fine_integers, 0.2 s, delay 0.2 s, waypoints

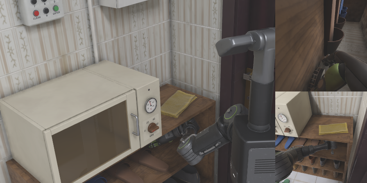R 370 -589 21, 39 -68 -63, 87 49 0, 83, tips 16 -2 113, 25 101 109, 6 102 114, -11 101 110, -29 97 91. Camera 345 992 1081, 6 -90 -44, -100 -3 -7
37021,-58909,2139,11644,19940,-5531,8350,1620,-212,11346,2500,10073,10950,631,10233,11426,-1140,10085,11034,-2909,9673,9131

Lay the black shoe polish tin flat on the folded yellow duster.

37986,-60406,1939,11619,19936,-5578,8350,1620,88,11346,2500,9773,11050,631,9933,11426,-1140,9785,11134,-2909,9473,9231
